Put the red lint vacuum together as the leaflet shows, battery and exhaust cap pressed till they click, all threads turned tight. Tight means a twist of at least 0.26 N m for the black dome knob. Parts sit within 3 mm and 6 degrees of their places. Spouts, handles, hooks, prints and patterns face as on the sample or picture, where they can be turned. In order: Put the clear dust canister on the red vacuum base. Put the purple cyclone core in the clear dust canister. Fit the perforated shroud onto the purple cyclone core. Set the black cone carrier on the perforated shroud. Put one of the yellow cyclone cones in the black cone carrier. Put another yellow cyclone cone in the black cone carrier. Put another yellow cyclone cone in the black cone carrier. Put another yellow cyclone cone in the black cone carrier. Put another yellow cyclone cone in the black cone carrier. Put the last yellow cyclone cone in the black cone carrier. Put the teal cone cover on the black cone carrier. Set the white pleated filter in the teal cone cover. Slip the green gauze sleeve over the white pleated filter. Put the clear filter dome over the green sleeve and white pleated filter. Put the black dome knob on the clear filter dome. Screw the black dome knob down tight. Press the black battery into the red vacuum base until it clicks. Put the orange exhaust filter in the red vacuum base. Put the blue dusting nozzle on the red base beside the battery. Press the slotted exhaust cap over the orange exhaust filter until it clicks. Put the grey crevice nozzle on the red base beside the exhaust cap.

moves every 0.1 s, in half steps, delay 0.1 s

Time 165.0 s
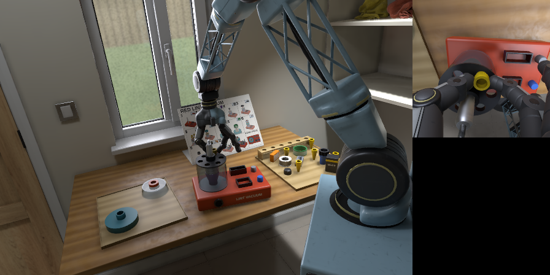C523 R496623506500600500599500516020t500478676i530595676m500522678r470595676e533480424

hold
Rt500499500
Rt500499500m500501500
Rt500497500m500503500
Rt500495500m500505500
Rt500495500i500504498m500503500r500504498
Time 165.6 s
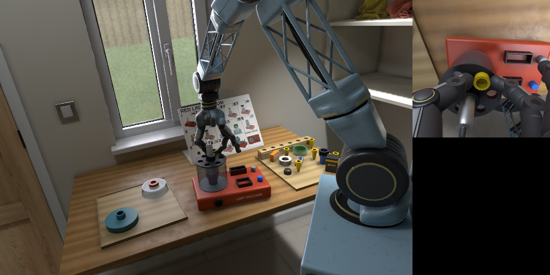C523 R496624506500600500599500516025t500475676i530595676m500524678r470595676e533480425

Ri500515492m500501500r500515492
Rt500499500i500520488r500520488
Ri500520488r500519488
Ri500516489r500516489
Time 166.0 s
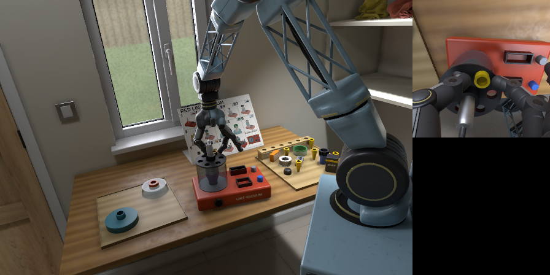C523 R496624506500600500599500516033t500471676i530607670m500527678r470607670e533480425

Ri500510492
Ri500505495r500506495
Ri500503497r500502498
R502488499t500497500m500503500r500501498
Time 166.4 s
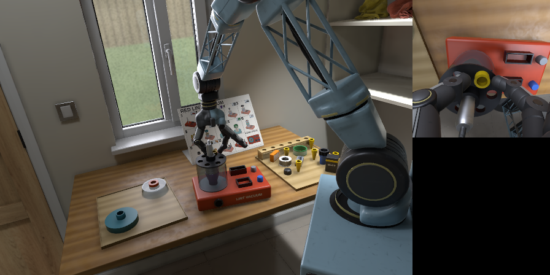C523 R496624506500600500599500516032t500471676i530620661m500527678r470622659e533480425

R503472501t500496500m500504500r500504496
R515458505500498500500
R531456513500496500500i500505496r500505496
R557468522500494500500r500505496
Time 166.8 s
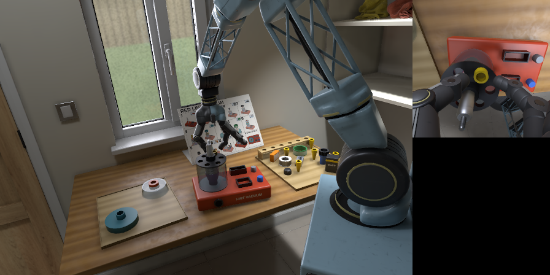C523 R497619506500600500599500517038t500468676i530621660m500530678r470621660e536478423

R582488531500492500500
R598502537500490500500i500501499r500501499
R603508539500490500500r500501499
R604508537500490500500
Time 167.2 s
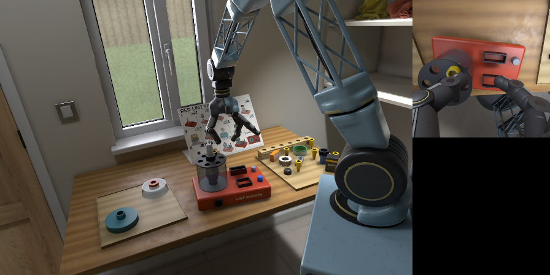C523 R513615512500600500597500522040t500467676i530625657m500531678r470624658e543476425

R602510537500490500500
R602512537499490498500
R602514537501490497500
R600518538502490499500
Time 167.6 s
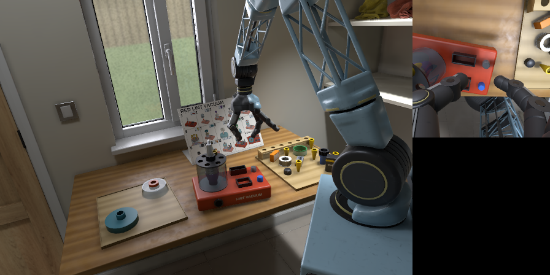C523 R534617519499600499595501530040t500467676i530625657m500531678r470623658e550475431

R600522536502490499500
R600526536499492498500
R598528537499492498500
R598532537502490499500
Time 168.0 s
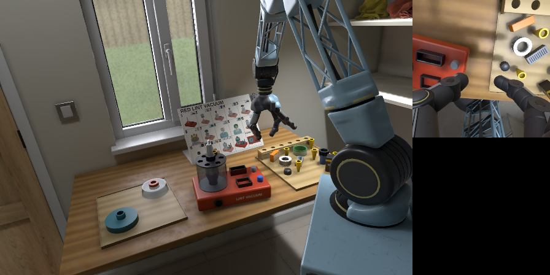C523 R555622527500600499593501537040t500467676i530625657m500531678r470623658e555477439

R597536535502490499500
R594538534502490499500e536522556
R593542535500490500500e540526559
R595544536500492500500e540530559
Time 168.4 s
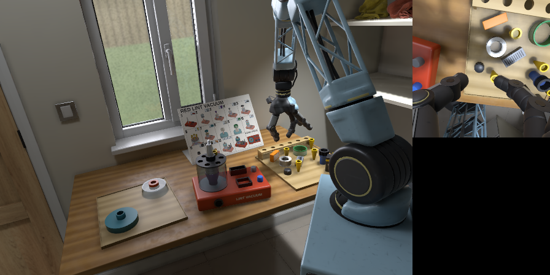C523 R575629535500600499590501543040t500467676i530625657m500531678r470623658e561482451

R594546534502492499500e540532559
R594546534502492499500e544532558
R594546532502490499500
R588544535502490499500
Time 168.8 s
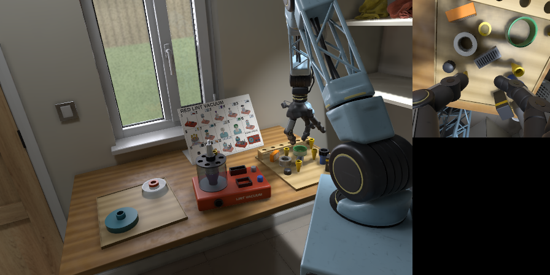C523 R598640543499600499587501550040t500467676i530625657m500531678r470623658e572490467

R582540531502492499500
R564534523502494499500
R541528515
R518516508502498499500
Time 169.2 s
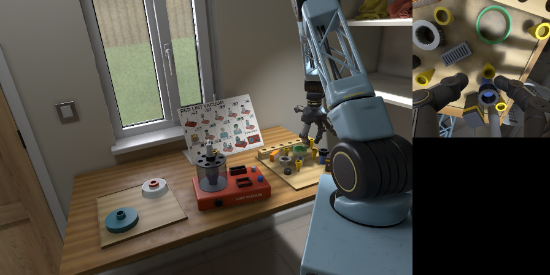C523 R612647548499600499584501555040t500467676i530625657m500531678r470623658e579496474

R507506501
hold
hold
hold
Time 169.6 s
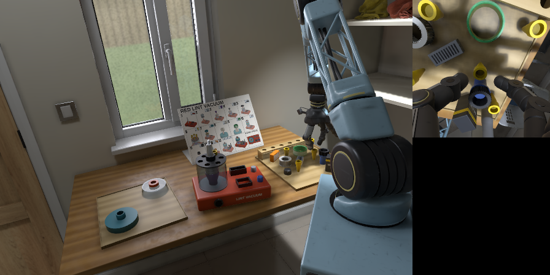C523 R615650549500600500583500556040t500467676i530625657m500531678r470623658e581497475

hold
R496516500
R495532498t500503500m500498500r500501499
R496540500t500506500m500494500
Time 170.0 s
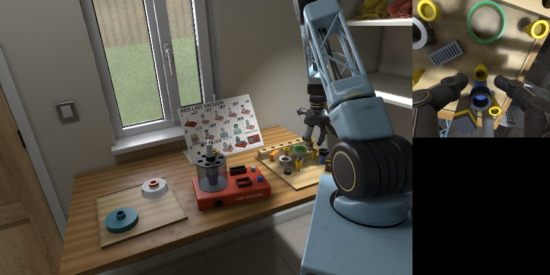C523 R614653549500600500583500555040t500467676i530625657m500531678r470623658e581499477

R499532498t500509500m500491500
R499518498t500511500m500489500
R500506500t500506500m500494500r500502498
Rt500506500m500494500
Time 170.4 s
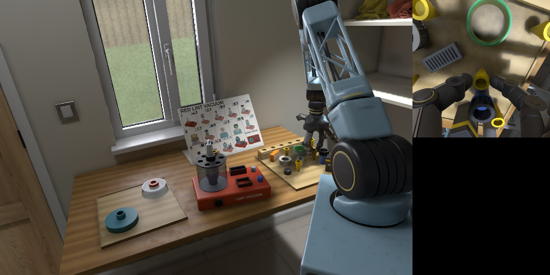C523 R614657549500600500583500555023t500476677i530625657m500523679r470623659e581501479

Rt500502499i500499501m500495498
Rt500505498i500495504m500490496r500499501
Rt500507496i500493506m500486494r500495504
R500498500t500508497i500493506m500487495r500491507
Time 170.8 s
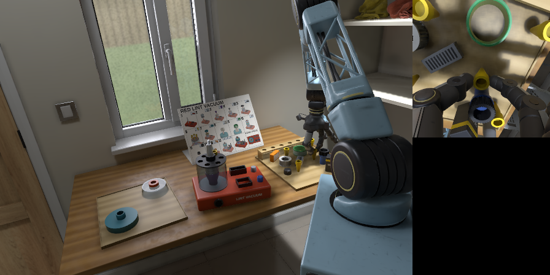C523 R614657549500600500583500555021t500477676i530622659m500521678r470621660e581501479

R497482497t500509497i500492506m500487496r500491507
R489464494i500492506r500492506
R466452480i500492506r500492505
R440448466499498498500i500492505r500494504
